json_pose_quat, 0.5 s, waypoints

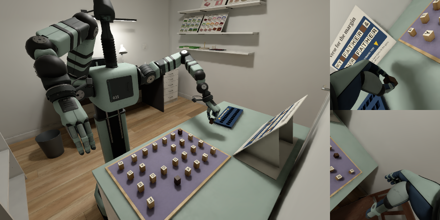R 482 -291 303, 0 0 -100, 100 0 0, 81, tips 13 -10 103, 18 89 104, 3 90 105, -11 90 102. L 473 398 88, -1 0 -100, -100 -7 1, 8, tips 13 -25 104, 13 -52 105, 6 -38 52, -8 -36 47. Base. Camera 885 -354 561, -67 59 -45, 67 74 -1
{"right": {"position": [0.482, -0.291, 0.303], "rotation": [0.001, -0.707, -0.707, 0.000], "gripper": 0.081, "thumb": [0.013, -0.010, 0.103], "index": [0.018, 0.089, 0.104], "middle": [0.003, 0.090, 0.105], "ring": [-0.011, 0.090, 0.102]}, "left": {"position": [0.473, 0.398, 0.088], "rotation": [0.003, 0.733, -0.680, -0.002], "gripper": 0.008, "thumb": [0.013, -0.025, 0.104], "index": [0.013, -0.052, 0.105], "middle": [0.006, -0.038, 0.052], "ring": [-0.008, -0.036, 0.047]}, "base": [0.000, 0.000, 0.000]}

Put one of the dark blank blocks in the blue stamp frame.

{"right": {"position": [0.482, -0.292, 0.303]}, "left": {"position": [0.461, 0.525, 0.086], "rotation": [0.003, 0.750, -0.661, -0.001], "gripper": 0.000, "thumb": [0.015, -0.042, 0.099], "index": [0.016, -0.036, 0.099], "ring": [-0.008, -0.035, 0.047]}}
